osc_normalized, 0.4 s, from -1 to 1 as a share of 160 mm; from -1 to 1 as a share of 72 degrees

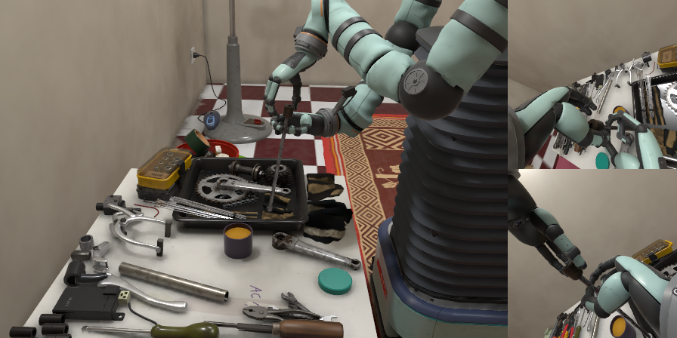R 492 80 604, 37 93 0, 93 -37 0, 0, tips 15 31 89, 18 45 92, 5 38 53. L 491 69 651, 0 -2 -100, -73 -68 1, 42, tips 13 -12 104, 18 -66 105, 3 -67 106. Camera 483 937 969, 7 -88 -46, -100 -8 0

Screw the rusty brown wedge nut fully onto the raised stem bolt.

[-0.001, -0.002, 0.001, 0.000, 0.000, 0.000, 0.99, 0.000, 0.000, 0.000, 0.000, 0.000, 0.000, 0.000, 0.000, 0.000, -0.015, 0.013, -0.006, 0.006, 0.006, 0.193, -0.05, 0.000, 0.000, 0.000, 0.000, 0.000, 0.000, 0.000, 0.000, 0.000]
